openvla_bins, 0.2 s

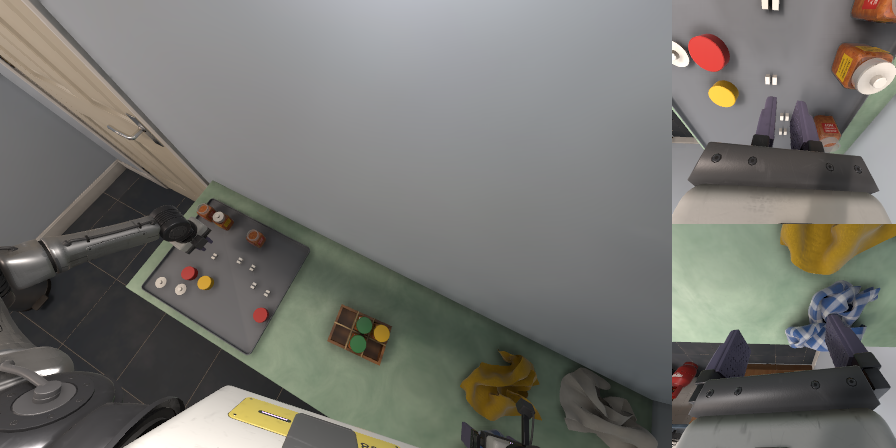R 357 507 569, 0 36 93, 97 24 -9, 94. L -439 61 804, -1 36 93, 56 -77 30, 20. Base. Head 15 69. Camera 884, 0 -36 -93

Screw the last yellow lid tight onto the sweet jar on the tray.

128 128 128 128 128 128 255 123 170 119 129 115 97 161 128 128 128 128 128
